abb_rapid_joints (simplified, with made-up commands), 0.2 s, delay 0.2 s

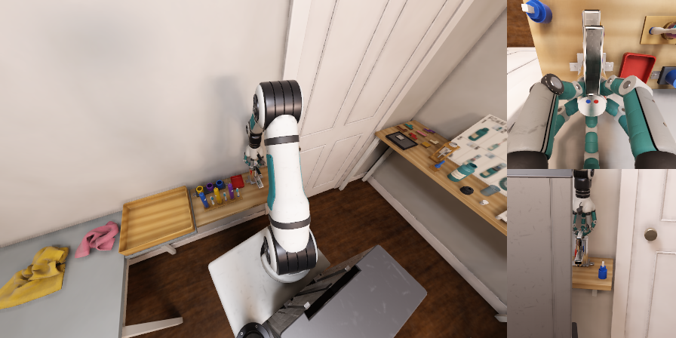R joints 22 35 104 0 40 -48, 552 -199 153, 0 0 -100, 90 43 0, 32, tips 0 -23 145, 24 -6 145, 14 19 145, -14 20 145, -21 -8 145. Torso joints 759. Camera 10 144 900, 53 -33 -78, -53 -85 0
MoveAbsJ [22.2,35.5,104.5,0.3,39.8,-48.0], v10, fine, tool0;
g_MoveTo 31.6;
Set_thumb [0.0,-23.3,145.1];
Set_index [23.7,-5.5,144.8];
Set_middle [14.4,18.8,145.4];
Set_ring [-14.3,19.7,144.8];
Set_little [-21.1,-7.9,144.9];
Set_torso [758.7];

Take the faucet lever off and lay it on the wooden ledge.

MoveAbsJ [21.6,32.1,106.4,-0.7,40.9,-41.9], v80, fine, tool0;
g_MoveTo 15.2;
Set_thumb [0.0,5.7,125.9];
Set_index [-16.4,3.5,113.7];
Set_middle [-10.6,-14.2,112.4];
Set_ring [12.5,-11.2,115.7];
Set_little [15.3,4.7,114.9];
